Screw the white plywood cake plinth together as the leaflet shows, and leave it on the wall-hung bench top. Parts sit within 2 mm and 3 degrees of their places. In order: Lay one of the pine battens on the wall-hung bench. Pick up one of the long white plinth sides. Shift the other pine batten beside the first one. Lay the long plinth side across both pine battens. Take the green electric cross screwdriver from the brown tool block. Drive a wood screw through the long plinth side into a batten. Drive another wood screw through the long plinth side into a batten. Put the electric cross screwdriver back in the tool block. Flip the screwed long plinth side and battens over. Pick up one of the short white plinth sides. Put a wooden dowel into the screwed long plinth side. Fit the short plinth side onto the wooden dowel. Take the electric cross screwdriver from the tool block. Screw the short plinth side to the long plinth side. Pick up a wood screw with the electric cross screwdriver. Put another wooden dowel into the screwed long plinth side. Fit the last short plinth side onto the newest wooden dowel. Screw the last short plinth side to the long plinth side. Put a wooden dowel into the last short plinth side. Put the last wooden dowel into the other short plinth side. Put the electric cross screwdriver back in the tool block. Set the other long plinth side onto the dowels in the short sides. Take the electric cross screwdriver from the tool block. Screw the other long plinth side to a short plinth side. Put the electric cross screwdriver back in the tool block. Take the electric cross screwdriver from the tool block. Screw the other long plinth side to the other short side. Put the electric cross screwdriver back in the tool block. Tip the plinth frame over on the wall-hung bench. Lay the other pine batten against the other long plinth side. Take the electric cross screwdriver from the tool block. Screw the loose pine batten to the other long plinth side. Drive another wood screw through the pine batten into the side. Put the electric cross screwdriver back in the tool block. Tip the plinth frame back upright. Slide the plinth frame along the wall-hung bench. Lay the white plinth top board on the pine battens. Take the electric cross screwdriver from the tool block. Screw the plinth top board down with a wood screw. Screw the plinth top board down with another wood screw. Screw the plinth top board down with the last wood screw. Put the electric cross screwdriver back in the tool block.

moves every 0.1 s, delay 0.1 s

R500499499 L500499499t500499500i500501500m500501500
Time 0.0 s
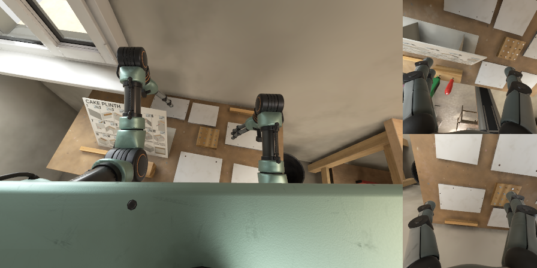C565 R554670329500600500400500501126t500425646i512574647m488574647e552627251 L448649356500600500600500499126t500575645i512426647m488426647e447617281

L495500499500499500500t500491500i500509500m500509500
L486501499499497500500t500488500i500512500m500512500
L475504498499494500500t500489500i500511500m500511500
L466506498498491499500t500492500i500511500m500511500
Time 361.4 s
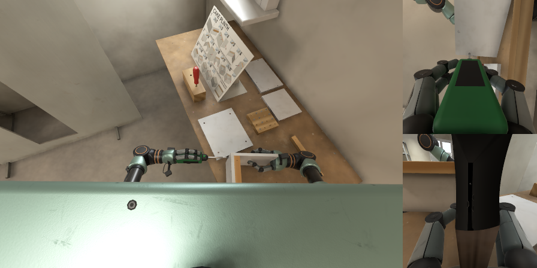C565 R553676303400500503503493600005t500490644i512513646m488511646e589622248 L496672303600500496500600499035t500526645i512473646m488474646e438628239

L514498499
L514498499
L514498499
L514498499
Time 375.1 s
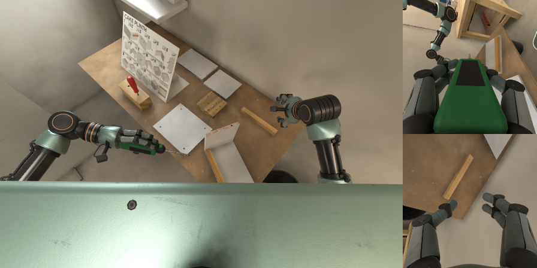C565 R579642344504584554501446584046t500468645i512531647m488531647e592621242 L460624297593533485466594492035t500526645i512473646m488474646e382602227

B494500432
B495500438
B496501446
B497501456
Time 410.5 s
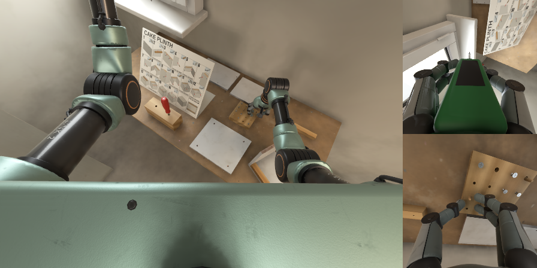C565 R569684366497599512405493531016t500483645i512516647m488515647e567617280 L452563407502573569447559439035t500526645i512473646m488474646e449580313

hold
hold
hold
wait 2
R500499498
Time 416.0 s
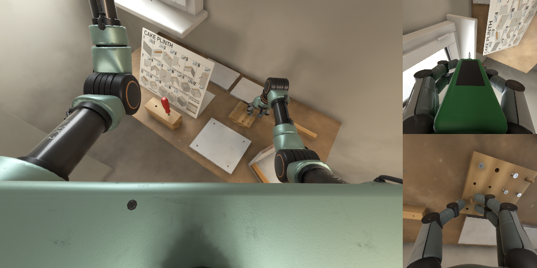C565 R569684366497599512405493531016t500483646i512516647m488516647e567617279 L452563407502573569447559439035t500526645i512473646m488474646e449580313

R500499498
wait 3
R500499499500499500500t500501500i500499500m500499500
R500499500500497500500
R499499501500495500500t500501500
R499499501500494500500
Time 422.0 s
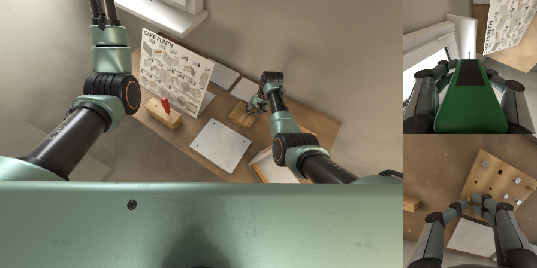C565 R568685368500600500401500515005t500488645i512510647m488510647e564610289 L452563407502573569447559439035t500526645i512474646m488474646e449580313

Rt500505500i500495500m500495500
Rt500501499i500499499m500499499
Rt500504498i500496498m500496498
Rt500504498i500496498m500496498
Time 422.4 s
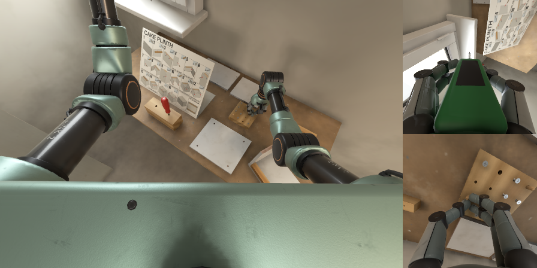C565 R568685368500600500401500515000t500493645i512507646m488505646e564610289 L452563407502573569447559439035t500526645i512474646m488474646e449580313

hold
hold
Rt500501500i500498500m500499500
hold
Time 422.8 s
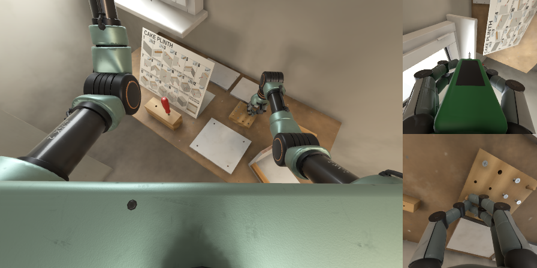C565 R568685368500600500401500515000t500495644i512505646m488504646e564610289 L452563407502573569447559439035t500526645i512474646m488474646e449580313

hold
Ri500498499
hold
hold
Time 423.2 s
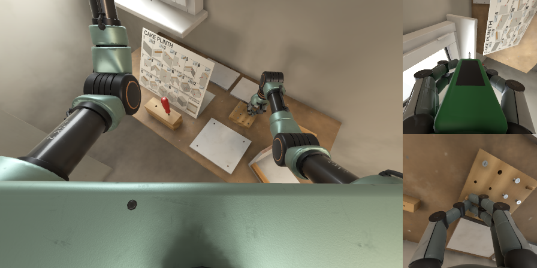C565 R568685368500600500401500515000t500495645i512505646m488504646e564610289 L452563407502573569447559439035t500526645i512474646m488474646e449580313

hold
hold
hold
hold
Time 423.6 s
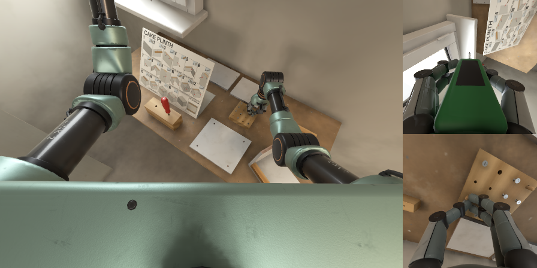C565 R568685368500600500401500515000t500495645i512505646m488504646e564610289 L452563407502573569447559439035t500526645i512474646m488474646e449580313

hold
hold
hold
hold
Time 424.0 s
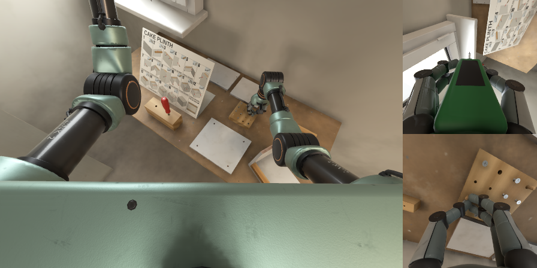C565 R568685368500600500401500515000t500495645i512505646m488504646e564610289 L452563407502573569447559439035t500526645i512474646m488474646e449580313

hold
hold
hold
hold
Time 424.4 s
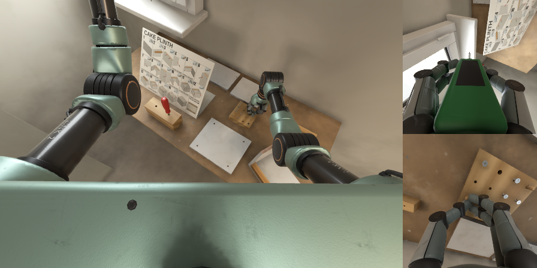C565 R568685368500600500401500515000t500495645i512505646m488504646e564610289 L452563407502573569447559439035t500526645i512474646m488474646e449580313

hold
R500498499t500500499m500499500
R500497499t500495500i500504500m500504500
R500496498t500490501i500509500m500510500
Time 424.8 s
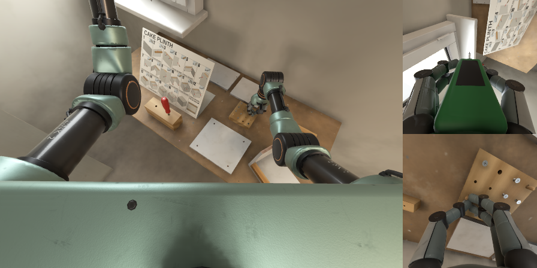C565 R568685368500600500401500515000t500494644i512505646m488505646e564610289 L452563407502573569447559439035t500526645i512474646m488474646e449580313

R500496498500501500500t500489501i500510500m500511500
R500496498500504500500
R500497498501509500500
R501497498501514500500t500499500
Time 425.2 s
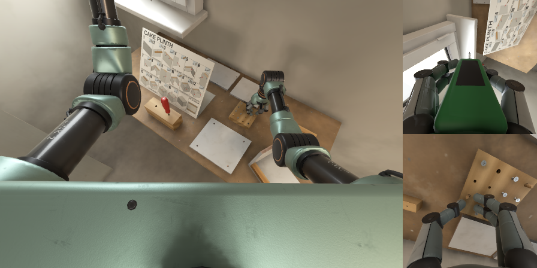C565 R568684368500600500402500519014t500483645i512515646m488515646e564610289 L452563407502573569447559439035t500526645i512474646m488474646e449580313

R501497497502516500500
R501497497502517500500
R501499497502517500500
R501498498502518500500
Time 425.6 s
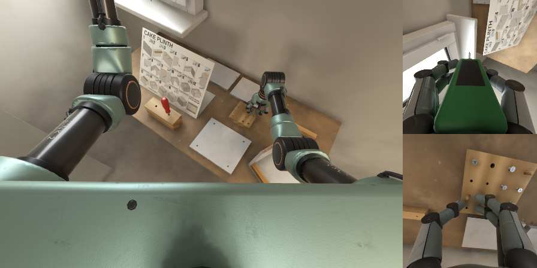C565 R569683367500600503409499542016t500483645i512516646m488516646e565612287 L452563407502573569447559439035t500526645i512474646m488474646e449580313

R500499497501517500500
R500499498501517500500
R500499498502517500500
R501499497502516500500
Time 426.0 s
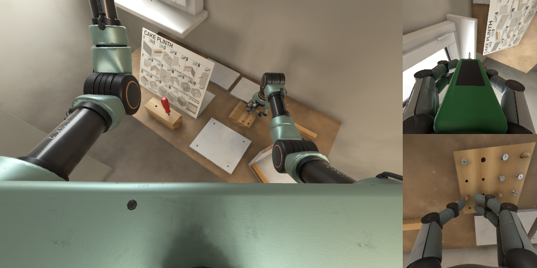C565 R569684367501600504423498564016t500483645i512516646m488516646e565613285 L452563407502573569447559439035t500526645i512474646m488474646e449580313

R501499497501514500500
R501499498501512500500
R500499498501510500500
R500499498501507500500
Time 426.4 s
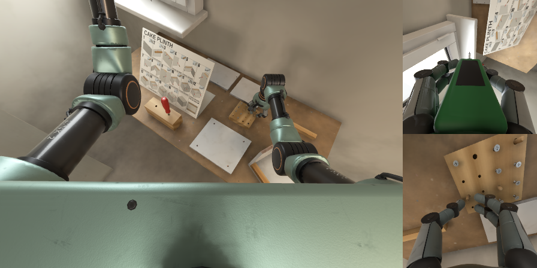C565 R569684367502600506437497578016t500483645i512516646m488516646e565614284 L452563407502573569447559439035t500526645i512474646m488474646e449580313

R500499498501504500500
hold
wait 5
R500499499
R500500499
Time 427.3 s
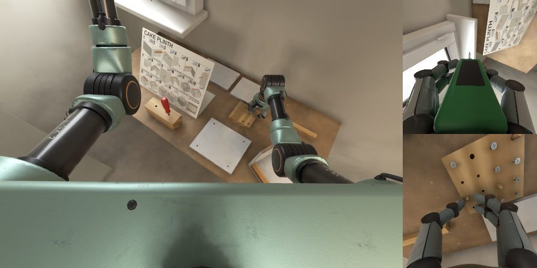C565 R570684366503600507441496581016t500483645i512516646m488516646e564615283 L452563407502573569447559439035t500526645i512474646m488474646e449580313

R500500498
R500500498
hold
hold
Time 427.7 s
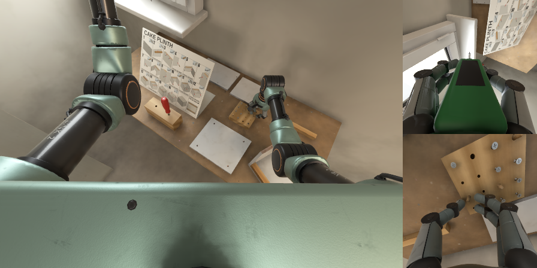C565 R570685366503600507441496581016t500483645i512516646m488516646e564615283 L452563407502573569447559439035t500526645i512474646m488474646e449580313

R500499499
hold
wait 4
Rt500505500i500496500m500496500
hold
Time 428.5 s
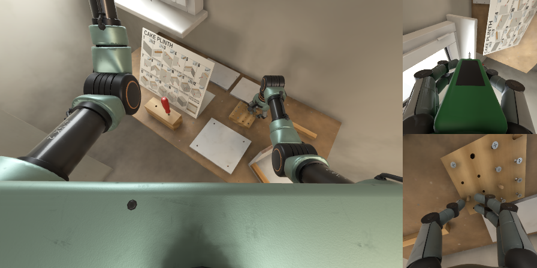C565 R570685366503600507441496581016t500483645i512516646m488516646e565615283 L452563407502573569447559439035t500526645i512474646m488474646e449580313

Ri500496500
Rt500505500i500496500m500496500
Rt500505500i500496500m500496500
Ri500496500m500496500
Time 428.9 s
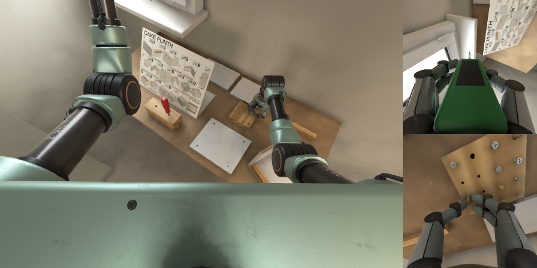C565 R570685366503600507441496581005t500489645i512511646m488511646e565615283 L452563407502573569447559439035t500526645i512474646m488474646e449580313

Rt500505500i500495500m500496500
Rm500496500
Ri500496500m500496500
Rt500502499i500498499m500499500
